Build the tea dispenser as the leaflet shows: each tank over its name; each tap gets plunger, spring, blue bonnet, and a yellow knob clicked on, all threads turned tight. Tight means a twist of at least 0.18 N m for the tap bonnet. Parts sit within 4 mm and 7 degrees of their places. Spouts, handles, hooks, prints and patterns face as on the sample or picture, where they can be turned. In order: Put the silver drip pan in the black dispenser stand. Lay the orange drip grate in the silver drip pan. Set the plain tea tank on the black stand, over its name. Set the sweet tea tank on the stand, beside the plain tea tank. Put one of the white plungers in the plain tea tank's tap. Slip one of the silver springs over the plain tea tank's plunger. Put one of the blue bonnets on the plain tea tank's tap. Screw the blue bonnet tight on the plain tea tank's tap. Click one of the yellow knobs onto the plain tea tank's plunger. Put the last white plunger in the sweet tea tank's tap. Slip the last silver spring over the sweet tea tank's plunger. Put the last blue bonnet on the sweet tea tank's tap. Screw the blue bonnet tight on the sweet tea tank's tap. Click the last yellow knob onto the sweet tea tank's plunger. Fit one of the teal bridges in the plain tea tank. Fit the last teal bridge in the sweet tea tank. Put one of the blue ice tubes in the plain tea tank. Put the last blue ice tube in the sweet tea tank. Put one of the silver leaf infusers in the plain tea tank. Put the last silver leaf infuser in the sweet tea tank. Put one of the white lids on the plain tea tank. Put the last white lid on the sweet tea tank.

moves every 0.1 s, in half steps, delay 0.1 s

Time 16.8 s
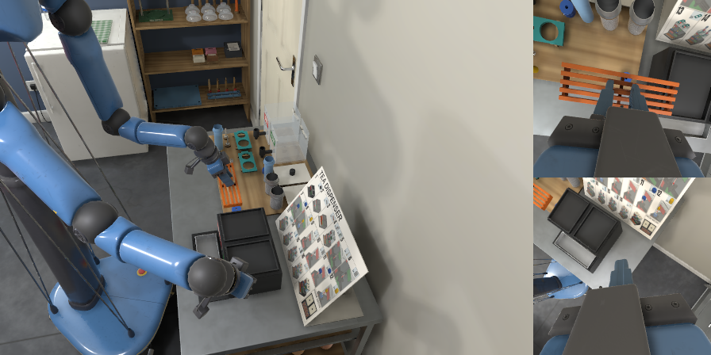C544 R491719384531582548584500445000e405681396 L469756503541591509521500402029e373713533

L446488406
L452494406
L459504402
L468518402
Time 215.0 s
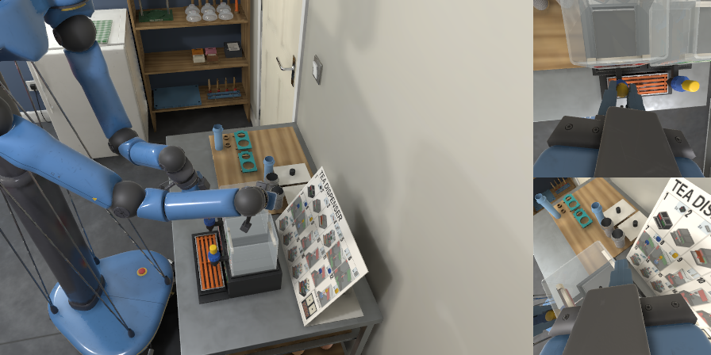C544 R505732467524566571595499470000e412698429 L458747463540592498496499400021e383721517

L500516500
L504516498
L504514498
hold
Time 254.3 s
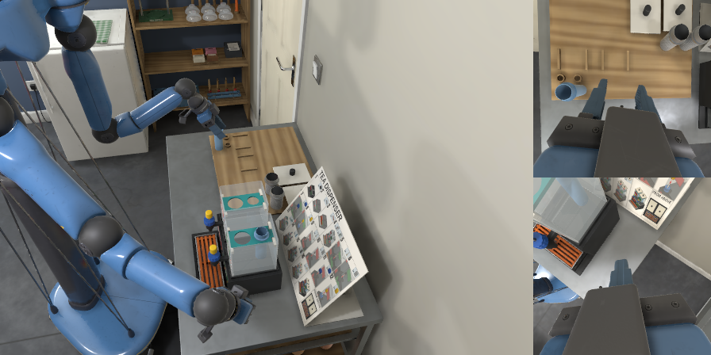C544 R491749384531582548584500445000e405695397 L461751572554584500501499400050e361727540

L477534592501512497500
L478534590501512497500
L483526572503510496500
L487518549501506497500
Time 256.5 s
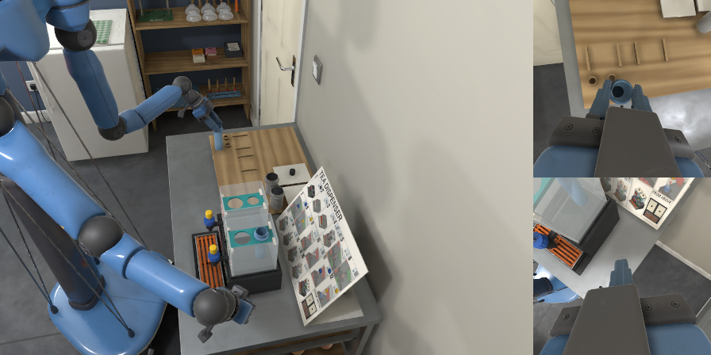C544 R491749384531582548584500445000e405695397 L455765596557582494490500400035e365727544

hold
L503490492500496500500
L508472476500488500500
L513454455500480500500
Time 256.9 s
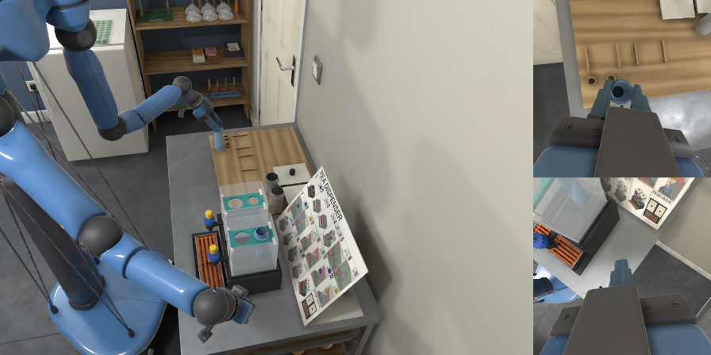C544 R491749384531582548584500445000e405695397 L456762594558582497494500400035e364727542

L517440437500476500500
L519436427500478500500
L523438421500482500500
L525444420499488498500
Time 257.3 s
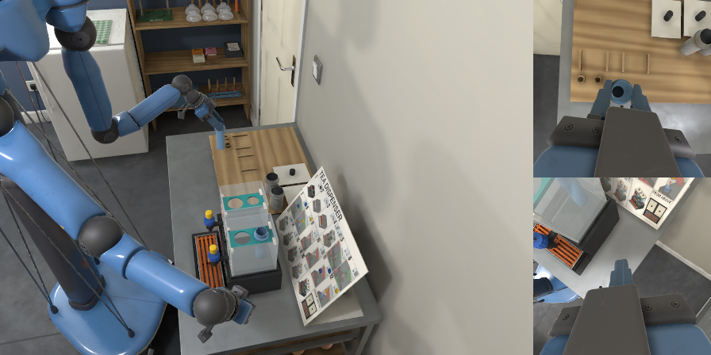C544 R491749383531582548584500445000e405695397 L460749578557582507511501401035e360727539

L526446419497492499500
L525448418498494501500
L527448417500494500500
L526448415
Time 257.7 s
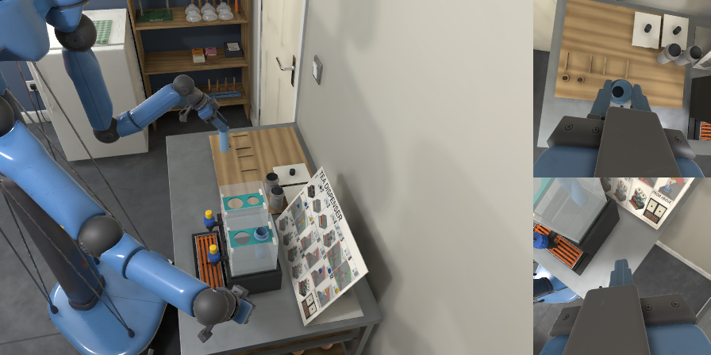C544 R491749384531582548584500445000e405695397 L466737560557582511517501401035e363727540

L526448415497496499500
L526450415498496501500
L529450416500496500500
L529450416
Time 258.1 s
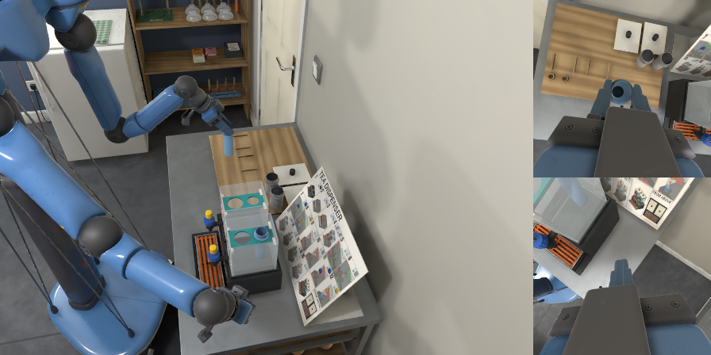C544 R491749384531582548584500445000e405695397 L472726541556582512521501402035e375726538

L528450414
L528450414500498500500
L528452414
L530452413
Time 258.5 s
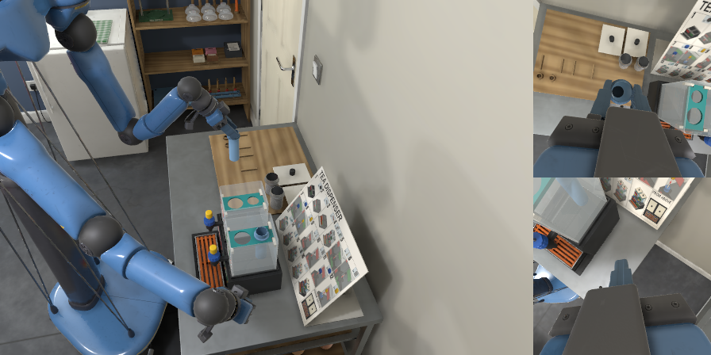C544 R491749384531582548584500445000e405695397 L478715522556582513522501402035e389722531

L531452415
L531452415
L528452414
L530454413
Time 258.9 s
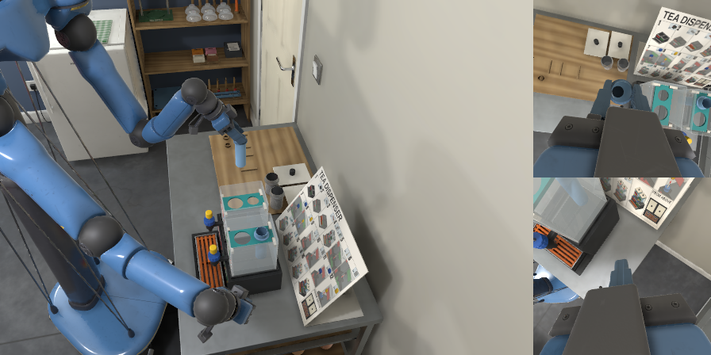C544 R491749384531582548584500445000e405695397 L485704502556582513522501402035e402714519

L529458411
L530472409
L529494407
L525514413
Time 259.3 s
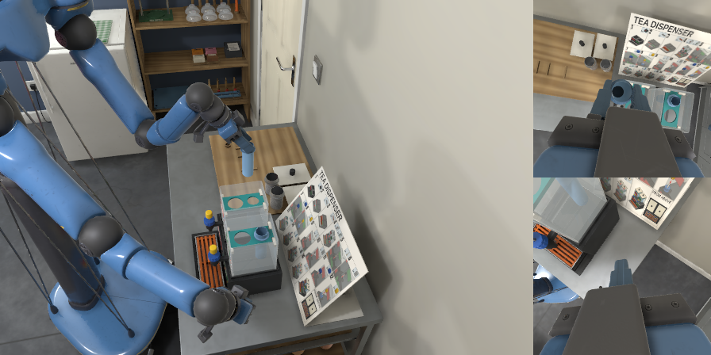C544 R491749384531582548584500445000e405695397 L492699482556582514522501403035e410705507

L520530429
L513540455
L504546482
L499536498
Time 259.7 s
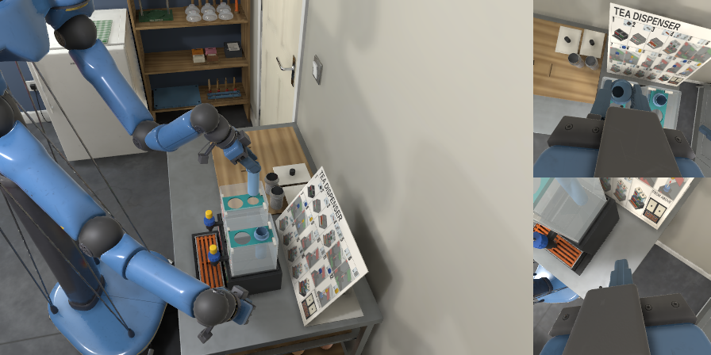C544 R491749383531582548584500445000e405695397 L495707471556582513522501402035e409704503

L499516503
hold
hold
hold
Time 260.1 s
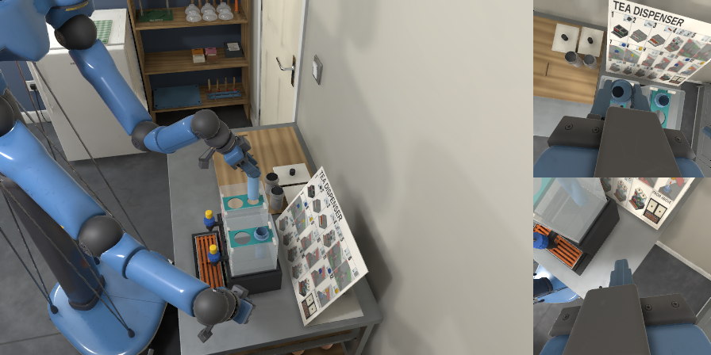C544 R491749384531582548584500445000e405695397 L495709471556582513522500402035e408705504

L497512499
L497526499498500501500
L498534501
L498540501
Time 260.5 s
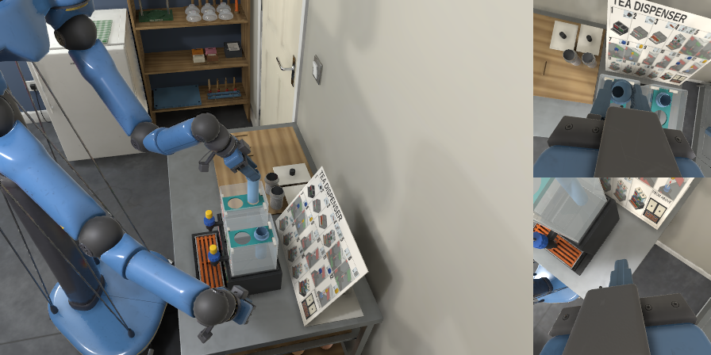C544 R491749384531582548584500445000e405695397 L495714471556582512522500402035e407706505

L498548501
L500556500
L500560500
L500560500
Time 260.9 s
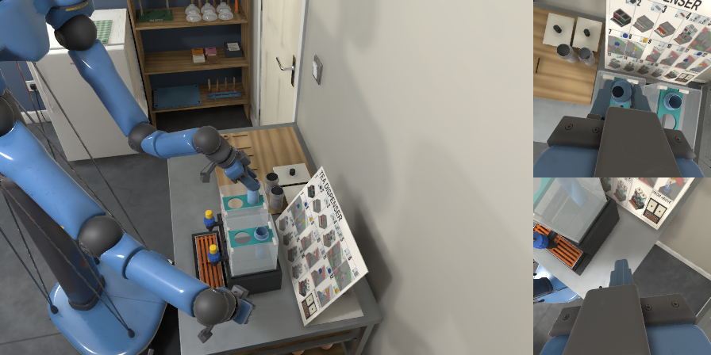C544 R491749384531582548584500445000e405695397 L495726471556582513522500402035e403710508

L500556500
L498550501
L498538501
L499522498
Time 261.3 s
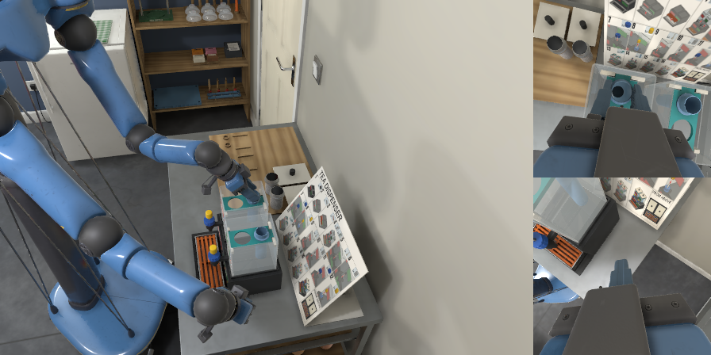C544 R491749384531582548584500445000e405695397 L495737471556582512522500402035e400712510

L497510499
L498502501
hold
hold
L500500500500500500512
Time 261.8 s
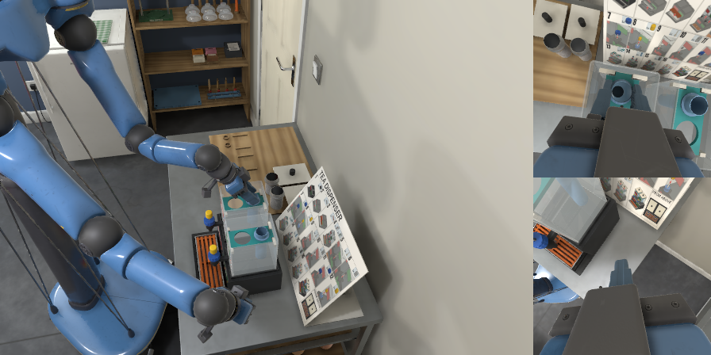C544 R491749384531582548584500445000e405695397 L495739471556582512522500402035e400712510

hold
hold
hold
hold
hold
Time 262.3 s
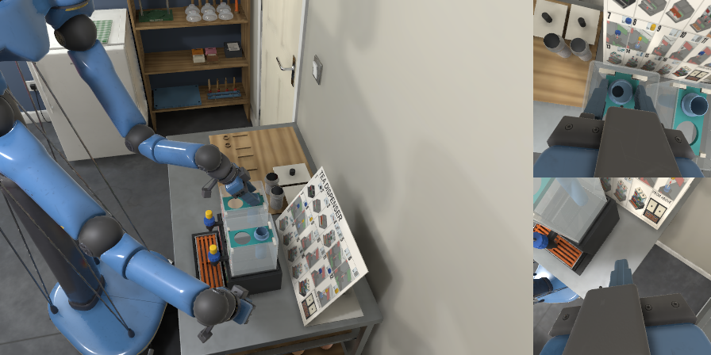C544 R491749384531582548584500445000e405695397 L495739471556582512522500402047e400712510

L504484503
L511460504
L521446514500500500508
L530446532
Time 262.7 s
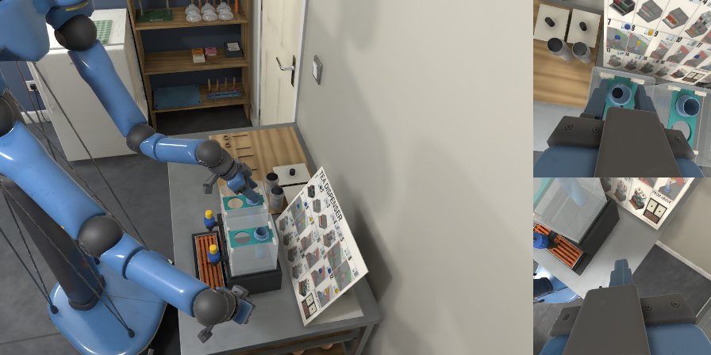C544 R491749384531582548584500445000e405695397 L497732472556582512522500402055e403710509

L537464555499500503500
L540492578
L535518592500500504500
L530536595499500507500
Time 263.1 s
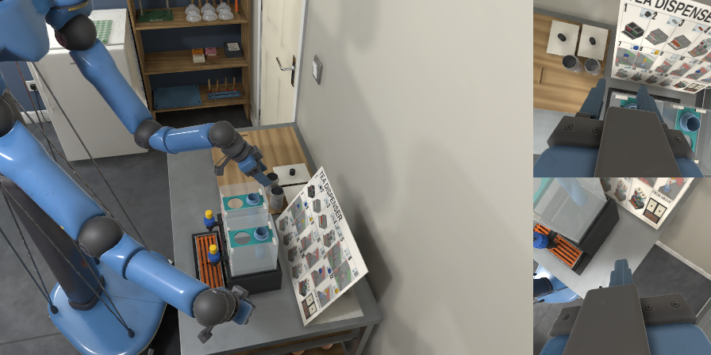C544 R491749384531582548584500445000e405695397 L505729488554583512522500402055e408710515

L527550585497500508500
L526566572499500507500
L524580555500502504500
L520590539500502504500
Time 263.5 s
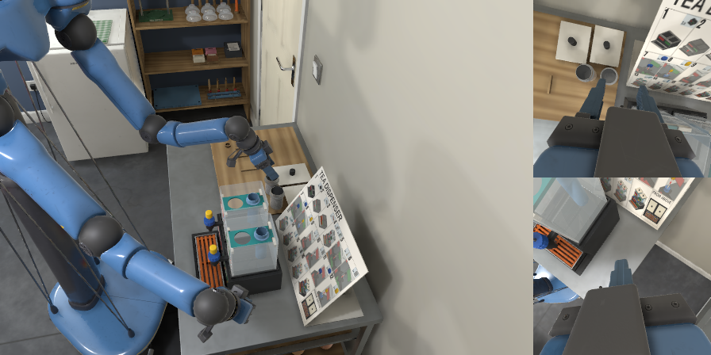C544 R491749384531582548584500445000e405695397 L511743504549586511521500402055e409711523

L520596530498500505500
L521596528
L518584522499500503500
L513564516
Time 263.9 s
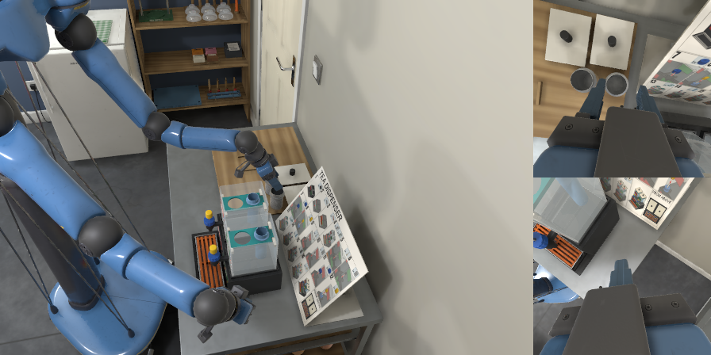C544 R491749384531582548584500445000e405695397 L516764511546588510521500402055e411710526

L507538510
L502514504500500500500
hold
hold
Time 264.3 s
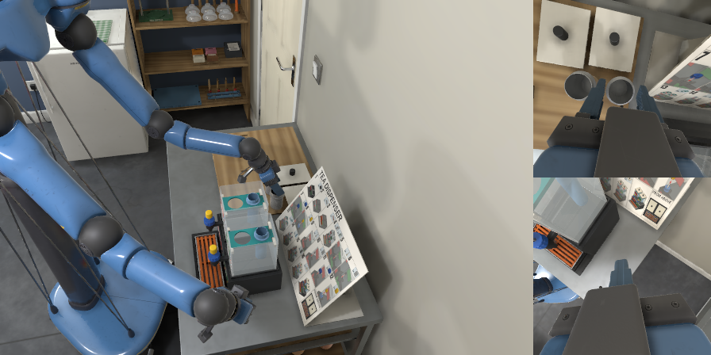C544 R491749384531582548584500445000e405695397 L517769512546588510521500402055e413709526

hold
L500510500
L501520502
L501522502
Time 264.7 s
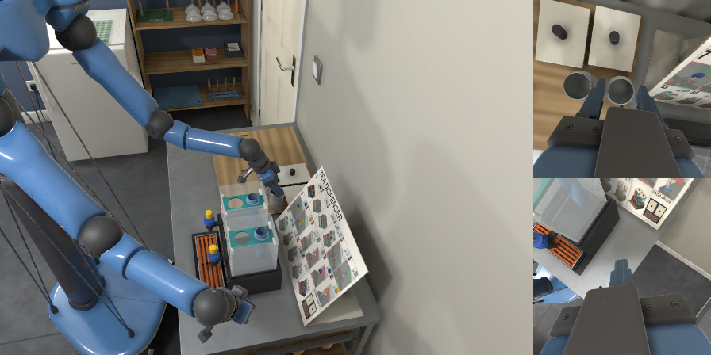C544 R491749384531582548584500445000e405695397 L517772512546588510521500402055e413709526

L500518500
L500510500
hold
L498500501
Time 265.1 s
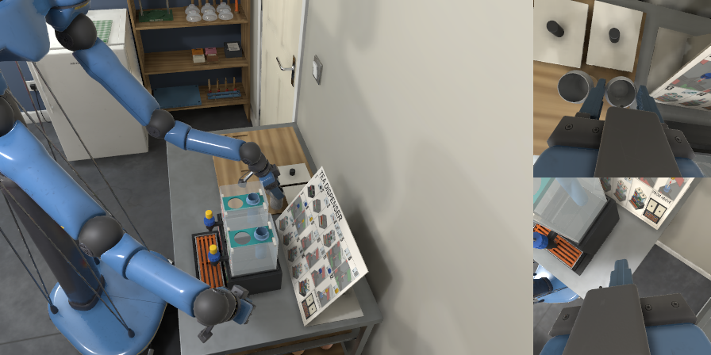C544 R491749384531582548584500445000e405695397 L517774512546588510521500402055e414709526

hold
hold
hold
L500498500500500500488
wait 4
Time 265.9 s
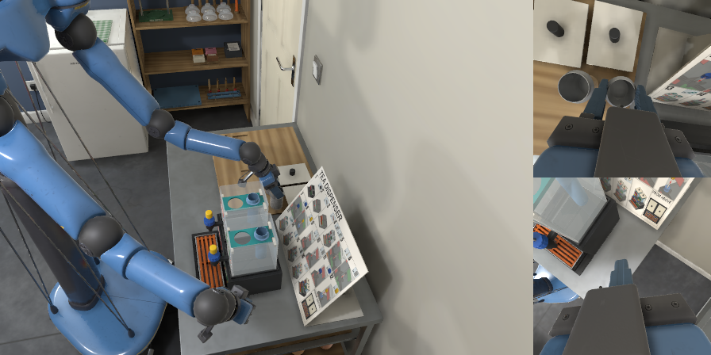C544 R491749384531582548584500445000e405695397 L517774512546588510521500402047e414709526

hold
L500486496
L502460486
L501432475
L502410468
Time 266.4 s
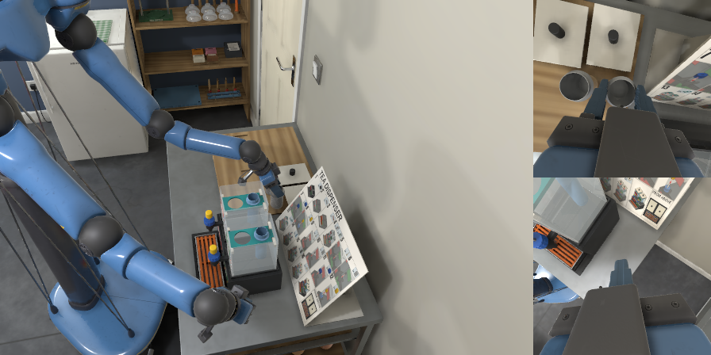C544 R491749384531582548584500445000e405695397 L517768510546588510521500402047e413709525

L502402461
L504402451
L501406441
L500412437
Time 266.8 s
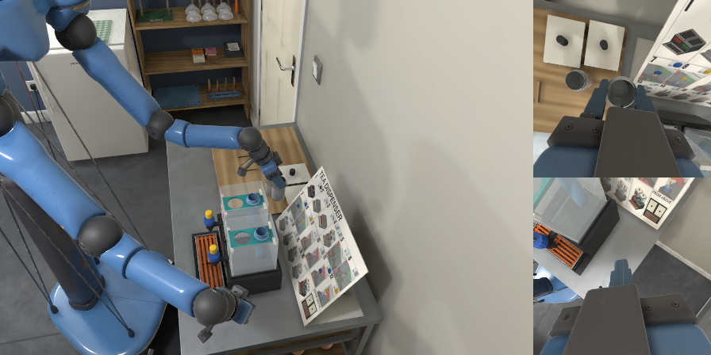C544 R491749384531582548584500445000e405695397 L518747500546588510521500402047e416705519

L501414436
L500412435
L499412436
L499412436
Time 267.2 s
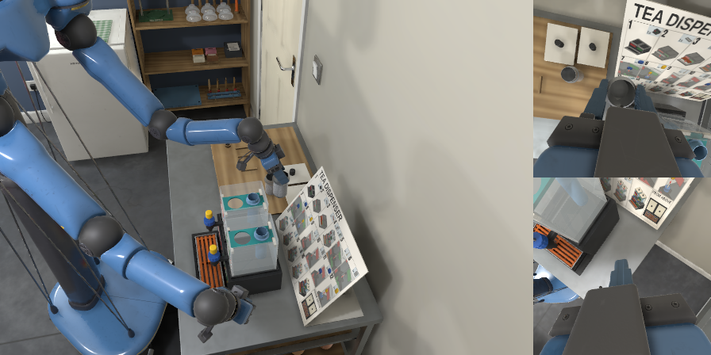C544 R491749384531582548584500445000e405695397 L518728486546588510521500402047e422697511

L490418431
L475428425
L459446420
L448464416500502500500
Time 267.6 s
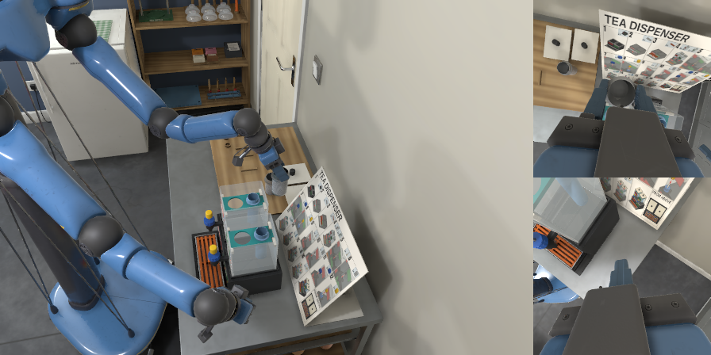C544 R491749384531582548584500445000e405695397 L514711470546588510521500402047e423689501

L440484414
L436500414
L435510416
L435512416
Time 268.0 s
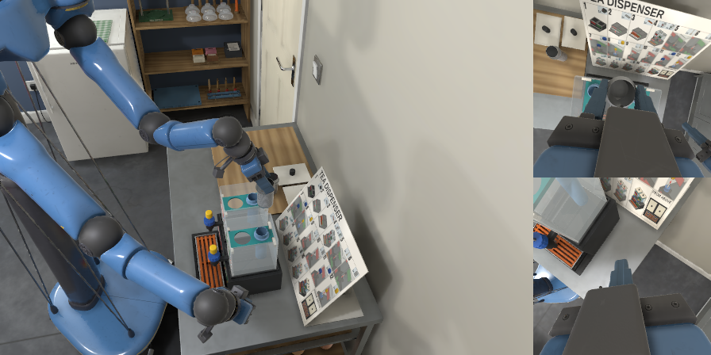C544 R491749384531582548584500445000e405695397 L501708451546588510520500402047e417689491

L440514423
L450520433
L467530456
L484540481
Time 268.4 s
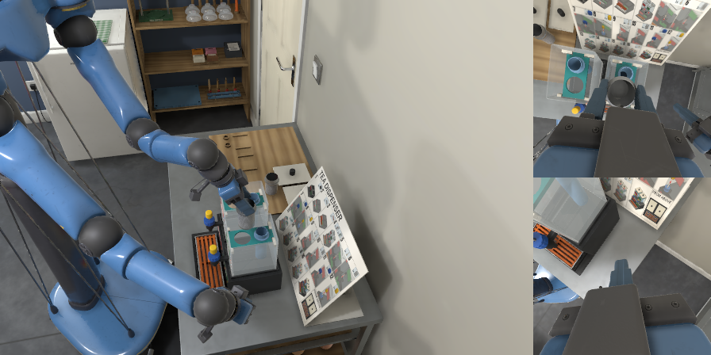C544 R491749383531582548584500445000e405695397 L489713435546588510520500402047e411688484

L495534496
L501516502
hold
hold
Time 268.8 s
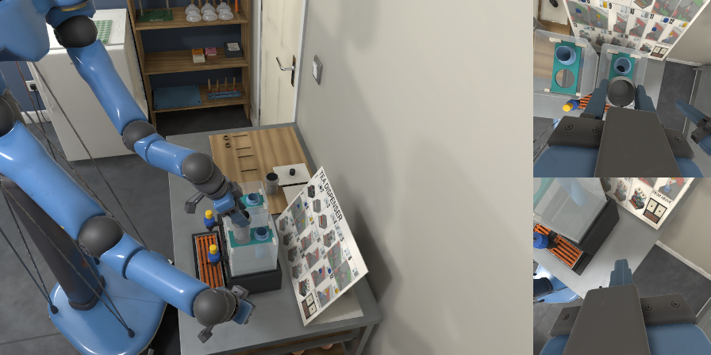C544 R491749384531582548584500445000e405695397 L488718433546588510520500402047e410690485

hold
L500508500
L500520500501500497500
L500528500
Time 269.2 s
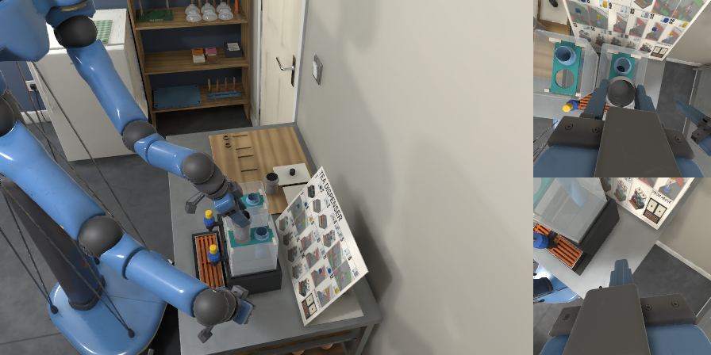C544 R491749384531582548584500445000e405695397 L488720433546588510520500402047e409690485

L500530500
L500542500
L498554501
L498556501
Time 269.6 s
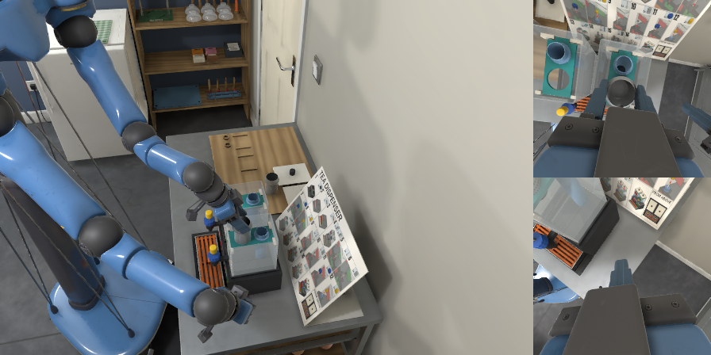C544 R491749384531582548584500445000e405695397 L488728433547588510520500402047e408693486

L500548500
L500536500
L500524500
L498510501
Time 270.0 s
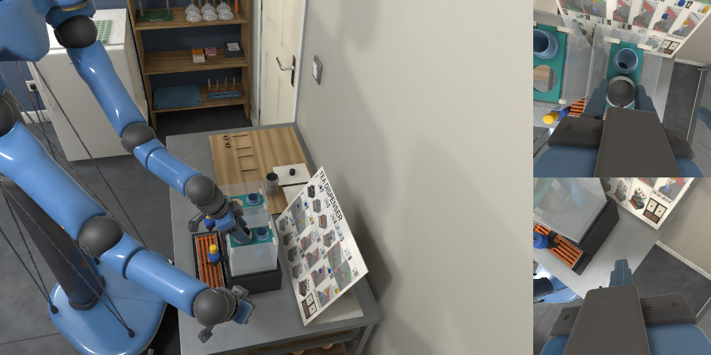C544 R491749384531582548584500445000e405695397 L488738433547588510520500402047e407694487

hold
hold
hold
L500500500500500500511
hold
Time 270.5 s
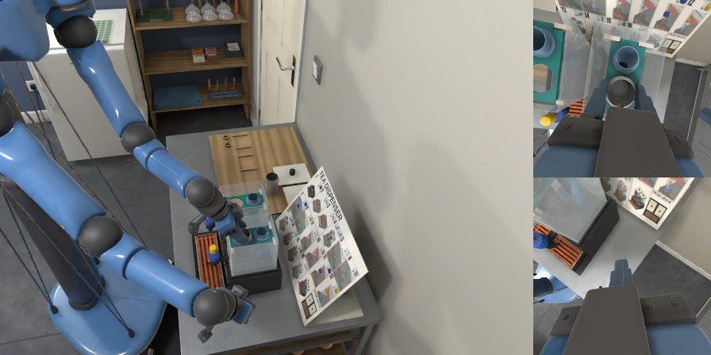C544 R491749384531582548584500445000e405695397 L488739433547588510520500402047e407694487

hold
hold
L504484503
L510460506501500497500
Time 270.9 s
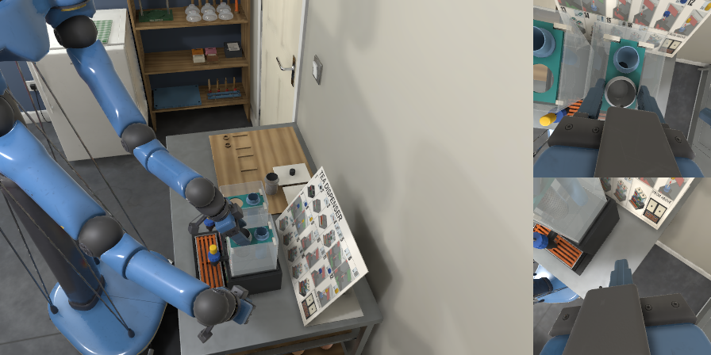C544 R491749384531582548584500445000e405695397 L488738433547588510520500402058e407694487

L518440522
L527430545501498497500
L530438568499498498504
L530456586
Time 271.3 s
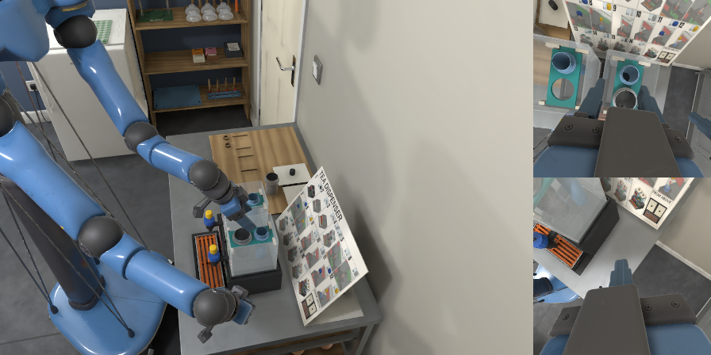C544 R491749383531582548584500445000e405695397 L493724442549587510521500402058e410695491

L529476597
L531492601
L530504599502500499500
L530510599
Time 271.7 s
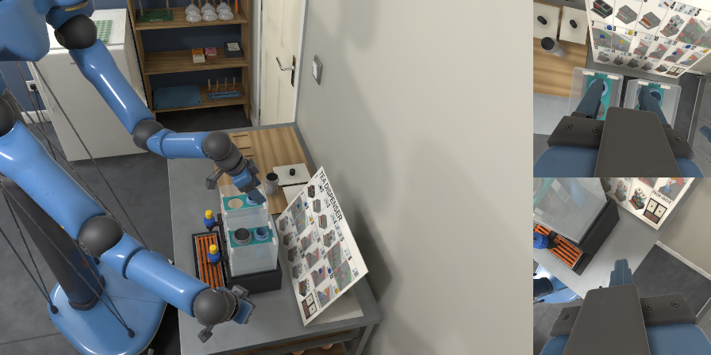C544 R491749384531582548584500445000e405695397 L500722464549587510521500402062e412701502

L530516599
L531522596
L528532596501500497500
L524540591
